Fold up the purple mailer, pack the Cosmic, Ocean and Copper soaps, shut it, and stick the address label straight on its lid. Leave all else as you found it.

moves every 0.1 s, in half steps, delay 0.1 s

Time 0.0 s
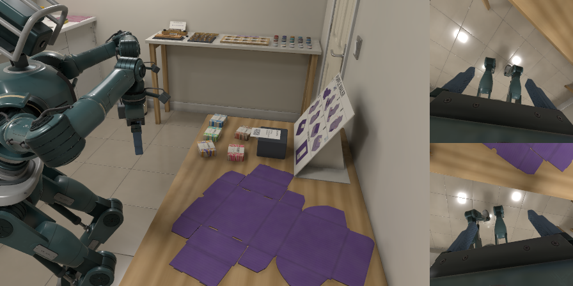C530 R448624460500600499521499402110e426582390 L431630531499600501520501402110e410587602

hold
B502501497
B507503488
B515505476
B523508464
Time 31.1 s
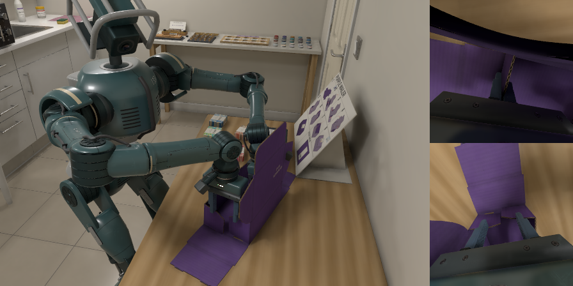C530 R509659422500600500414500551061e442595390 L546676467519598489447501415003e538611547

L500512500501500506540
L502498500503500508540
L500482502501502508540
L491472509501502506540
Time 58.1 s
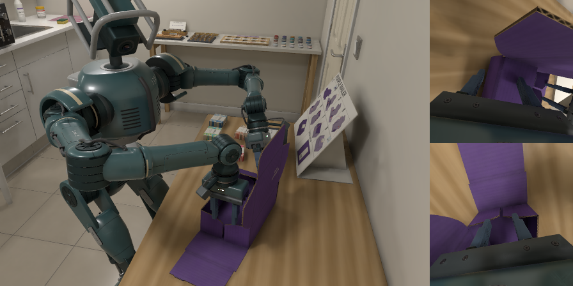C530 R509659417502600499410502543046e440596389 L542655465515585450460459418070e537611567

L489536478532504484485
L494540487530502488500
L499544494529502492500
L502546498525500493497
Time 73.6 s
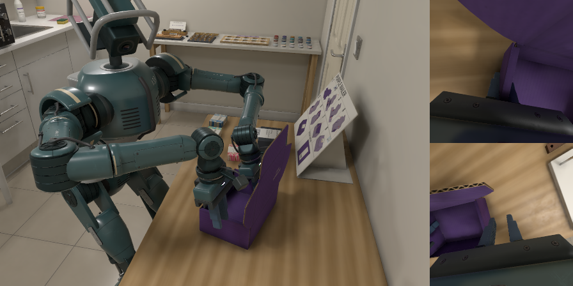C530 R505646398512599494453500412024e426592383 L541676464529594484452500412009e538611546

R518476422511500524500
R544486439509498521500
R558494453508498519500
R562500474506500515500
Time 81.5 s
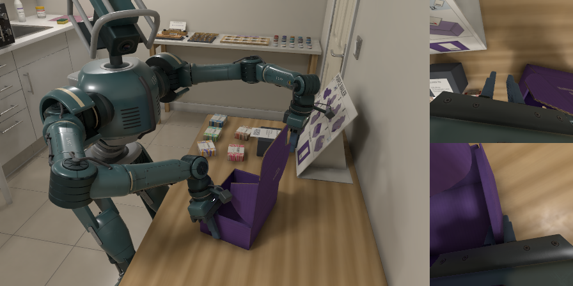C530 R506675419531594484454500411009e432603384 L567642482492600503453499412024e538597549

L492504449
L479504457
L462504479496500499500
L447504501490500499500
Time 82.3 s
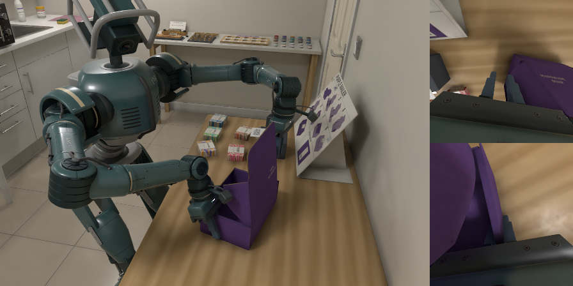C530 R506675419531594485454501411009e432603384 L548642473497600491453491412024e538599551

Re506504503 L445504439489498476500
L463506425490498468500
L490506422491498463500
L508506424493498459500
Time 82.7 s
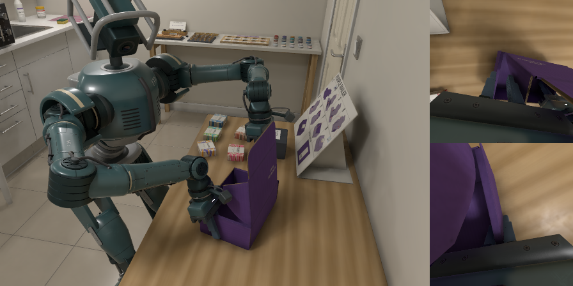C530 R506675419531594485454501411009e432603384 L540643460519597483452494412024e537596544

L517506442496500467500
L519504464497500479500
L519504480496500487500
L516504486497500492500
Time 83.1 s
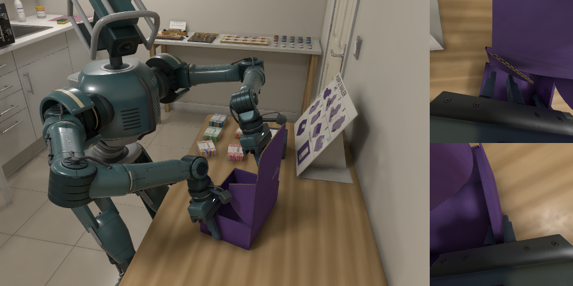C530 R506675419531594484454501411009e432603384 L542643452536591480452500412024e536594536

L514504488497500494500
L511504489497500496500
hold
L505502495
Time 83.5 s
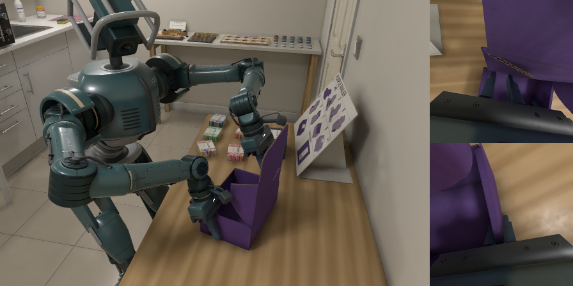C530 R506675419531594484454501411009e432602384 L544643450540589478452500412024e536594536

L504502497500500500500
hold
L500504500
L479500509505500507500
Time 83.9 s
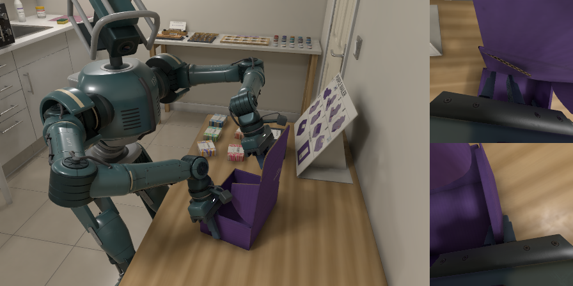C530 R506675419531594484453500411009e432602384 L544643450540589478452500412024e536594536

L455498520510500515500
L434494530511500524500
R501524492500502502519 L428496541513498526540
R503516492 L442500559509488521540
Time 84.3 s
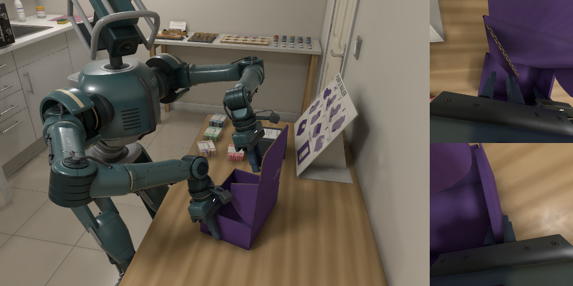C530 R506675419531594484453500412013e432602384 L532642457527595485453499412029e536593538

R505506493 L460506576504476515540
R509498495 L473512599500464512540
R506488499 L477516620499454510534
R498470504500500500500 L483518631499448510500
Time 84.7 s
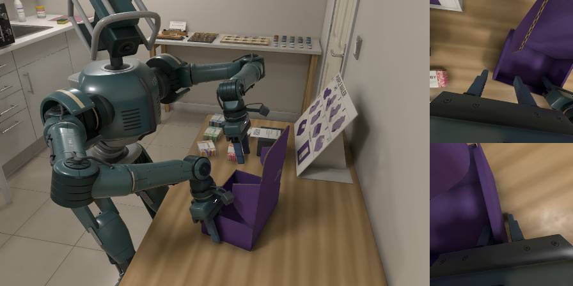C530 R507674419529594484453500412028e433602384 L525643476521597491475497403065e538595552

R487452506502500502500 L491518632497446508500
R476430511503500506500 L501518631497442506500
R470418512505500509512 L507518632497438506500e466514625
R468418510505500509500 L513518633497436506500e452512627
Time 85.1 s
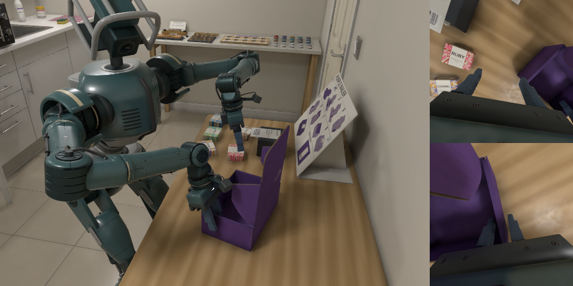C530 R503661420526595486453500412030e430595384 L525647503520598497515494401081e534598578

R467432502507500507500 L516518631499436504500e442518626
R462450479512498503500 L516520631499436504500e426520622
R455462458516498502500 L516518631498436504500
R445468441520500501500 L516518629498436504500
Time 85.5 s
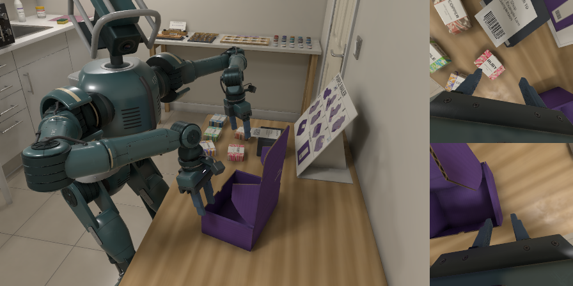C530 R496650418524597492453504412040e423591382 L528650528517598503553493415081e524600597

R444468434522500501500 L518516627499436504500
R453476444518500500500 L518516627499438504500
R469484462512500500500 L517518621498442504500
R484492482 L517528603495460507500
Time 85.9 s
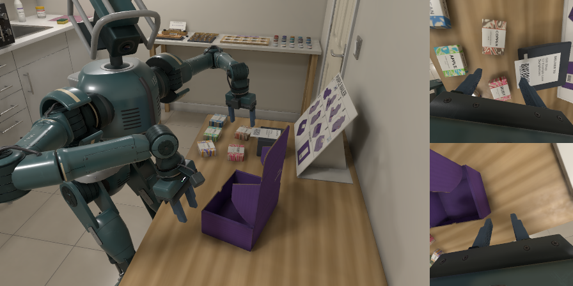C530 R485644406524597506454517413040e401595378 L532654557511599508587494452081e497606621

L514538578491480511500
R500502498 L514542552488498513500e449508518
L510538532488506513500e472506511
L506522515493506507500e490502503
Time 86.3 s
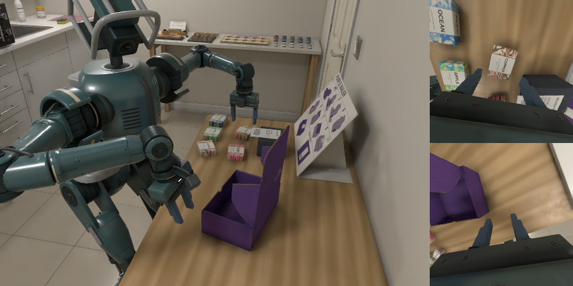C530 R484644405524597507453517413040e400595378 L535661569503600502591498459081e486607626

L501510504498504504500e498502500
hold
hold
hold
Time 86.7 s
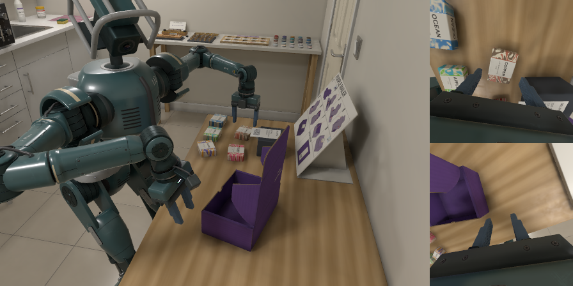C530 R484644405524597507453517413040e400595378 L535663570500600500590500456081e485607626

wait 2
R498498502 L498496500
hold
R498498502
hold
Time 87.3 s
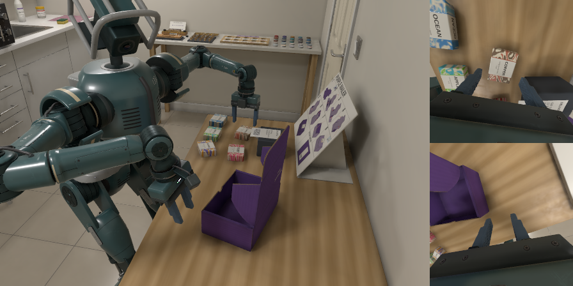C530 R484643405524597507453517413040e400595378 L535662570500600500590500456081e485607626

hold
L503518506
L505538511
L505550509
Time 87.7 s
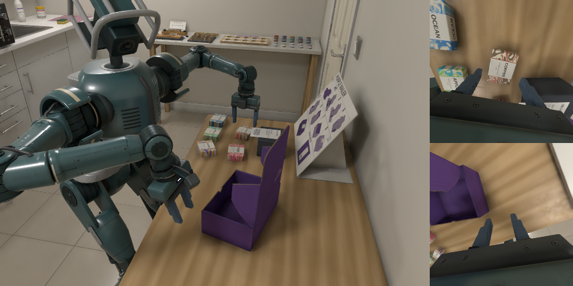C530 R484643406524597507453517413040e400595378 L535666571500600500590500456081e485607626

L501550504
L502544500
L500536500
L500522500
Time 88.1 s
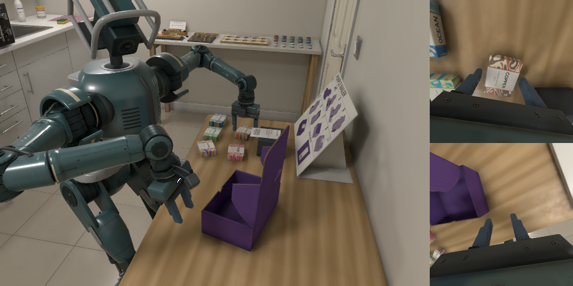C530 R484643405524597507453517413040e400595378 L536675571500600500590500456081e486606626

hold
hold
L500500500500500500475
hold
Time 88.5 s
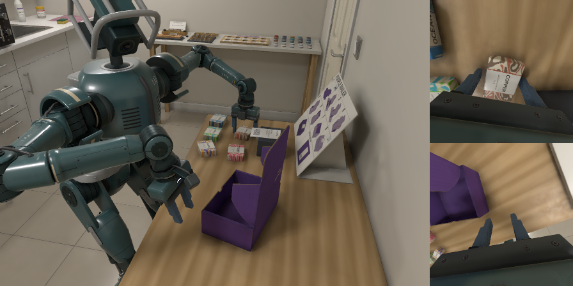C530 R484643405524597507453517413040e400595378 L536676571500600500590500456075e486606626

hold
hold
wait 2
L500498500500500500492
L500482500
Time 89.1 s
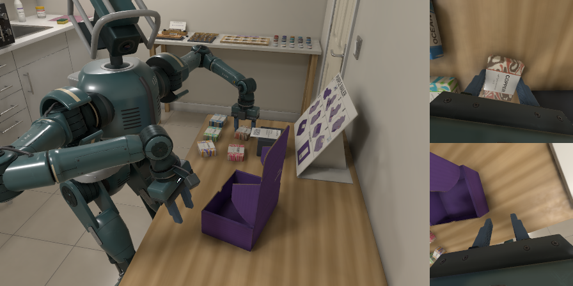C530 R484643405524597507453517413040e400595378 L536676571500600500590500456062e486606626

L500464500
L500444500
L500436500e494510501
L500442500
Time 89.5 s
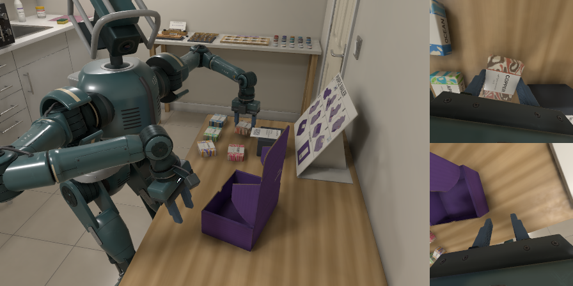C530 R484643406524597507453517413040e400595378 L536668571500600500590500456062e485606626

L500458500
L500478500
hold
hold
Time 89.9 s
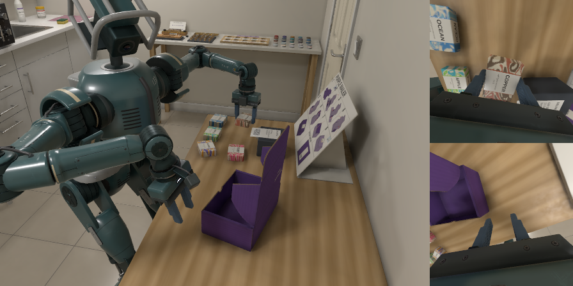C530 R484643405524597507453517413040e400595378 L536660571500600500590500456062e485607626

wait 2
L491490479
L480478455500502500500
L467466425500504500500
L460460404500508500500
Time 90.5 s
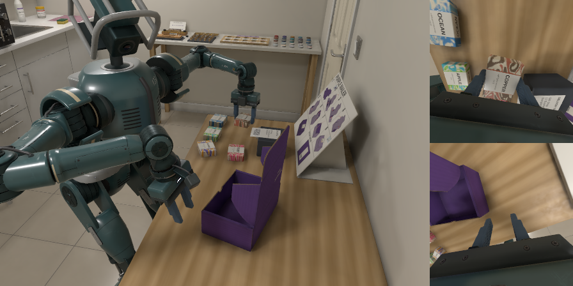C530 R484643406524597507453517413040e400595378 L533658565500600500590500456062e489607625

L462466388500518500500
L471474379500530500500
L480486372500540502500
L486492369500548502500e618480396
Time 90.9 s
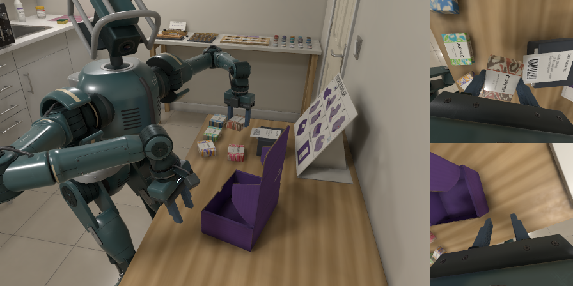C530 R484643406524597506453517413040e400595378 L526651542501600500582500442062e511604612

L490496370500552500500e607478387
L490496370498552500500e590474376
Re496498499 L490496370498552500500
L491496368498552500500
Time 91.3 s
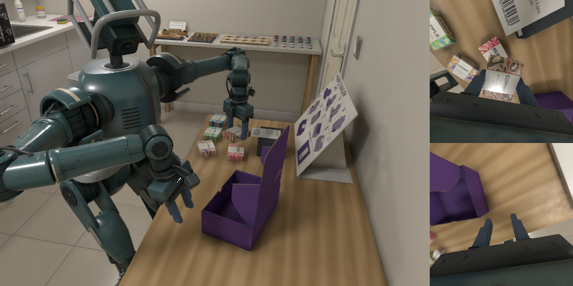C530 R484643406524597506453517413040e400595378 L524651518500600501559500420062e527600593

L491494368498554500500
L490496370498552500500
L492496370498552500500
L493496368500552500500
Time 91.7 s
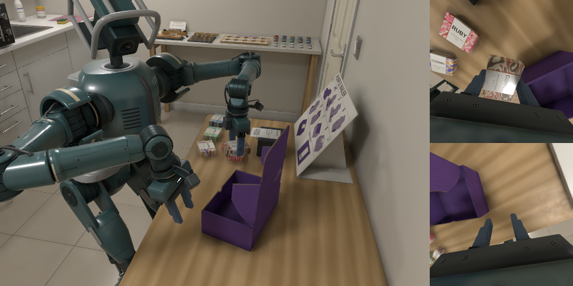C530 R484643405524597506453517413040e400595378 L521650488500600500521500402062e538597557

L493496368498552498500
L493496368498552498500
L493496368498552498500
L494496372498552500500
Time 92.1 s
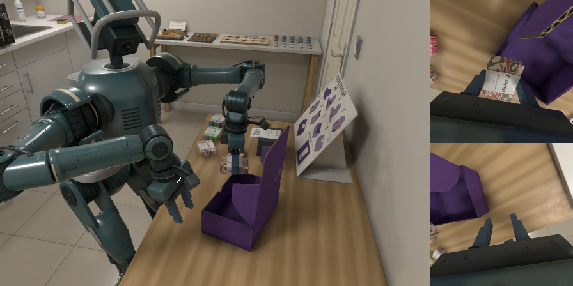C530 R484643406524597506453517413040e400594378 L518649460500600501484501401062e535597530

L494500390498544500500
L497508413498534500500
L501528444498522498500
L504552468498512498500
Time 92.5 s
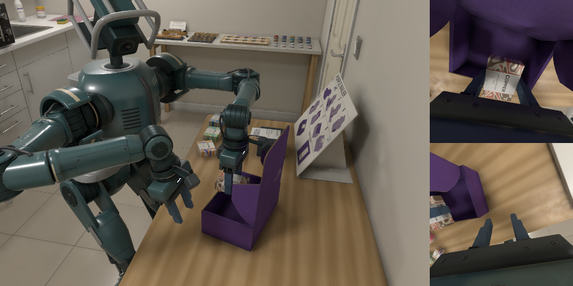C530 R484643405524597506453517413040e400594378 L516650439499600500456500410062e527599513

L505572489498506500500
L504582497
L504576502500500500500
L502562502
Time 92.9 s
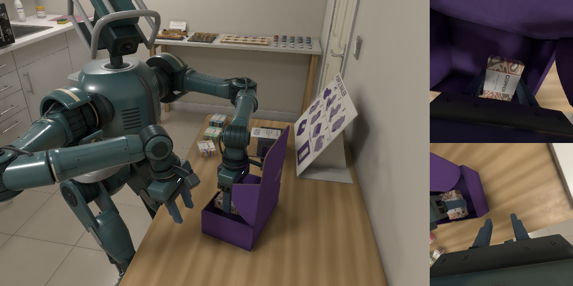C530 R484643406524597507453517413040e400595378 L516665437500600500452500412062e527607511

L502550500
L502542498
L500526500
hold
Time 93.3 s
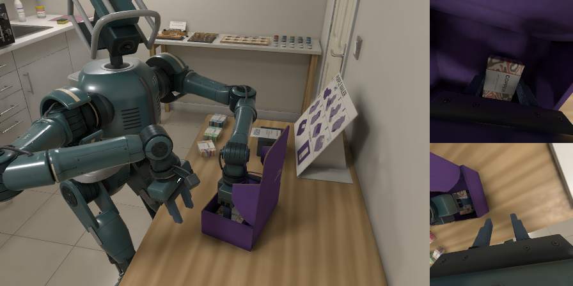C530 R484643405524597507453517413040e400595378 L516676437500600500453500412062e526612511

hold
L500500500500500500510
L500500500500500500509
hold
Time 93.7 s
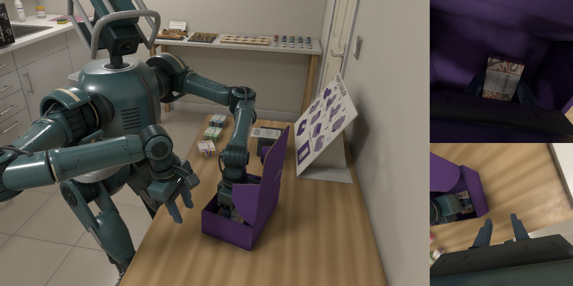C530 R484643405524597507453517413040e400595378 L516676437500600500453500412072e526612511

hold
L500496500
L500478500
L500452500
L500426500
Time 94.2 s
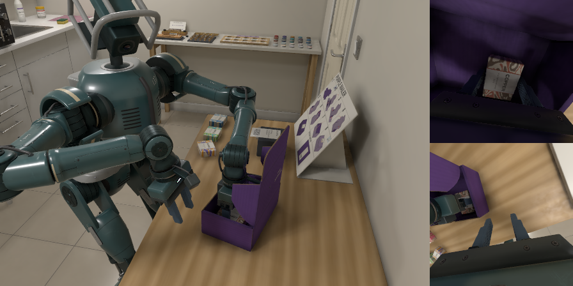C530 R484643405524597507453517413040e400595378 L516673437500600500453500412071e526609511

L500412502
L501410504500498500500
L501420510500494500510
L502444529500486500500
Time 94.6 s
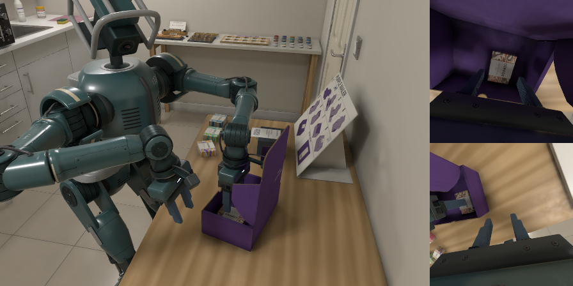C530 R484643405524597507453517413040e400595378 L517655437500600500454500411071e527600512

L504468551500474500500
L508482582500458502500
L511488606500446502500e538486600
L513490621502438502500
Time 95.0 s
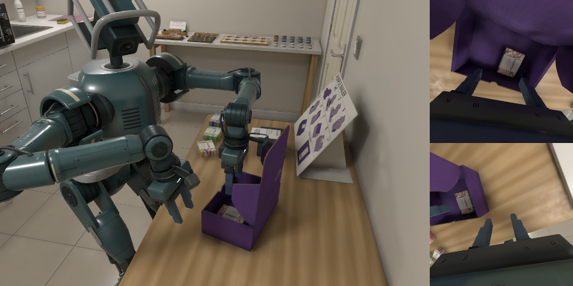C530 R484643405524597507453517413040e400595378 L518648450500600499475499403081e534597527

L512492627502436502500
L512490627502434500500
L512492627502434500500
L514494629502434502500
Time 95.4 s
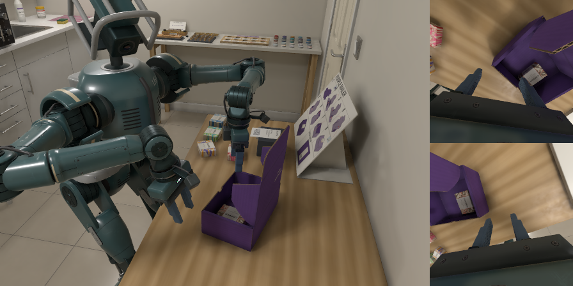C530 R484643406524597507453517413040e400595378 L521646476501600499520499402081e538596552

L514496629500434502500
R500500500 L514500627500434502500
L516502627502434500500e459502630
L516504627502434500500
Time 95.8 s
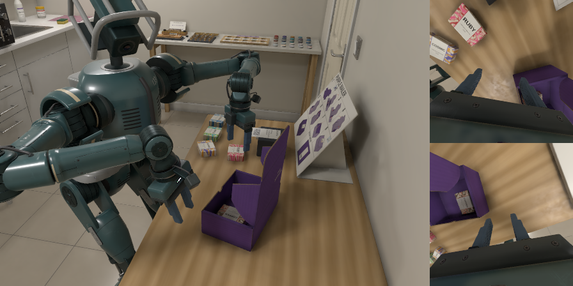C530 R484643406524597507453517413040e400595378 L524646499500600499558499419081e535597573

L516504627502434502500
L516504629500434502500
L516504627500436502500
L515504621502438500500
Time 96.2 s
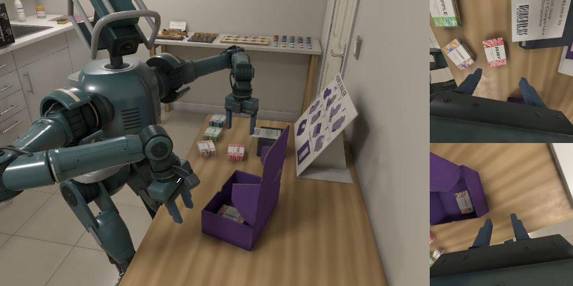C530 R484643405524597507453517413040e400595378 L528646528500600499591499459081e517601606

L514502611502442500500
L511502586502456500500
L507502559500470500500
L504500529502484500500
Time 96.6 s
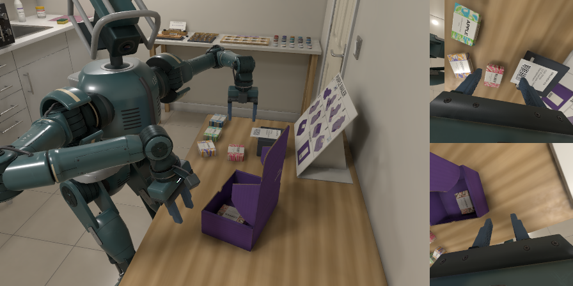C530 R484643406524597507453517413040e400595378 L530647549500600499600500495081e502605619

L503500510
hold
hold
hold
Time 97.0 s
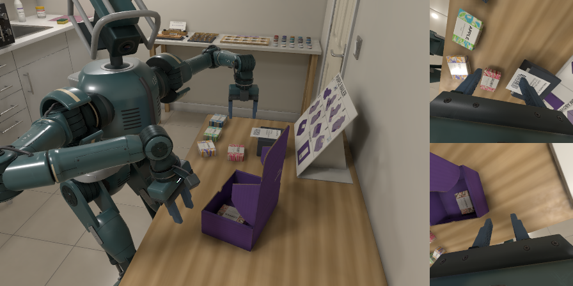C530 R484643405524597507453517413040e400595378 L531647551500600500600500500081e501605619

B500497502
B499492506
B498485511
B497479515
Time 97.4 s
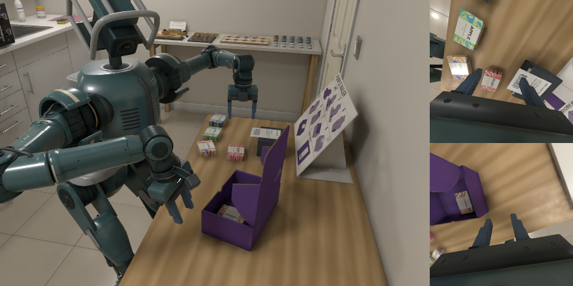C530 R484643404524597507455517412040e400595375 L528647551500600500600500501081e497605618

B497473518
B497469521
B496466524
B496465526
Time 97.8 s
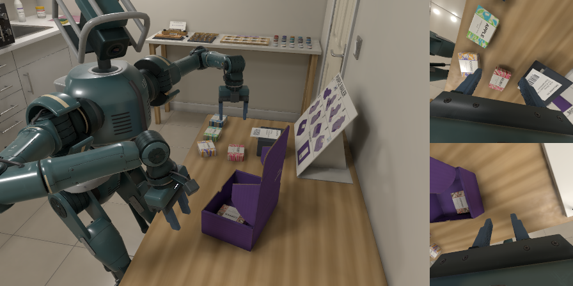C530 R482643398523597508460517410040e401595365 L518647547500600500600500507081e483605612

B496463527
B496463526
B496464525
B496467524
